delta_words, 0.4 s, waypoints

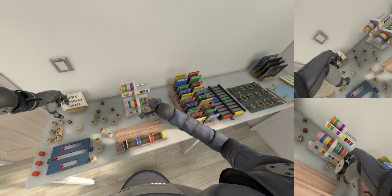R 30 583 386, -5 99 15, -27 -16 95, 30, tips 15 16 124, 14 77 125, 6 44 63, -10 42 57, -21 40 52. L -368 400 268, 0 100 0, 13 0 -99, 38, tips 15 -10 124, 15 -83 125, 6 -43 74, -10 -41 66, -22 -40 59. Base. Camera 1506, 0 77 64, 100 0 0

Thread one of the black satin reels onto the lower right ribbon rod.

R right 30 down 12 away 87 tipaway 8 tipleft 2 close 14t501518497i502482497m500502499r499501499l500501499 L right 0 open 1t500500500i500500500m500500500r500500499l500500500
